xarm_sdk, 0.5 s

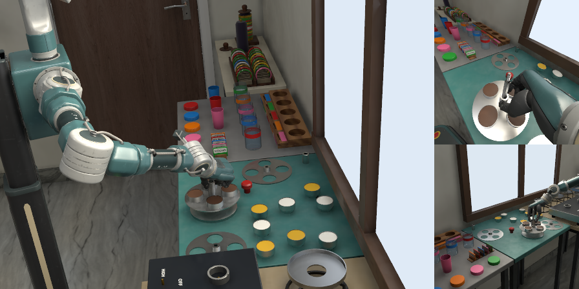R 421 -263 893, -11 46 -88, 97 25 1, 8, tips 16 30 124, 15 62 125, 7 45 63, -10 43 56, -22 41 51. Base. Camera 23 -1631 1745, 26 85 -46, 94 -34 -9
arm.set_servo_cartesian([420.9, -262.5, 892.9, 179.2, -28.0, 104.9])
arm.set_gripper_position(75)
arm.move_thumb(16.0, 30.0, 124.2)
arm.move_index(15.5, 62.0, 125.4)
arm.move_middle(6.8, 44.9, 63.0)
arm.move_ring(-10.2, 43.0, 55.6)
arm.move_little(-21.8, 41.4, 50.8)
base.move(0.0, 0.0, 0.0)

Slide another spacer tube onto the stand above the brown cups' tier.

arm.set_servo_cartesian([421.1, -262.6, 892.8, 179.2, -27.9, 104.9])
arm.set_gripper_position(168)
arm.move_thumb(16.0, 22.8, 124.3)
arm.move_index(15.6, 69.8, 125.4)
arm.move_middle(6.8, 45.5, 66.0)
arm.move_ring(-10.2, 42.0, 57.1)
arm.move_little(-21.3, 39.9, 52.9)
